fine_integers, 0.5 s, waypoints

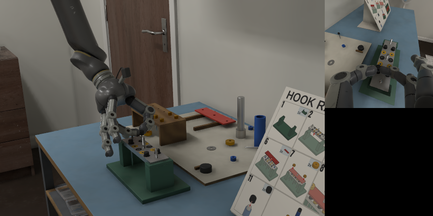R 506 -132 110, 14 -76 -63, -98 -18 0, 5, tips 0 -17 158, 30 95 176, 0 12 161, -30 95 176. Base. Camera -24 -1138 540, 49 82 -31, 85 -53 -5
50596,-13222,10962,18684,-15566,8866,517,0,-1668,15800,3034,9466,17589,0,1179,16090,-3034,9538,17623,0,0,0

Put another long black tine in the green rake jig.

50609,-13154,10395,18851,-15707,8689,0,0,-1466,15649,3034,9471,17584,0,775,15839,-3034,9438,17623,1,0,0
